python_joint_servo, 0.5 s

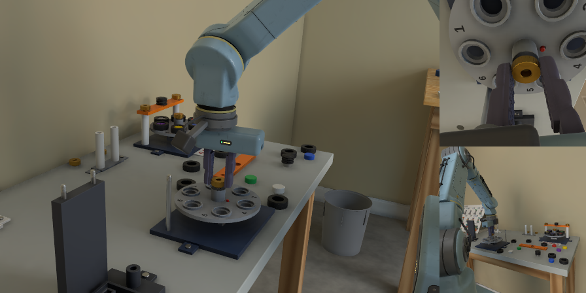R joints -44 36 -22 101 3 53 80, 515 248 82, 1 -1 -100, -99 -17 -1, 22. Torso joints 506. Base. Camera 224 867 367, 39 -86 -32, -90 -43 5
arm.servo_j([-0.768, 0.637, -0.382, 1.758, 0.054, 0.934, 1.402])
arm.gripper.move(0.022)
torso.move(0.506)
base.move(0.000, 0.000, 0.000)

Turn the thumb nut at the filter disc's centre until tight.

arm.servo_j([-0.932, 0.682, -0.644, 1.783, 0.251, 0.993, 2.096])
arm.gripper.move(0.015)
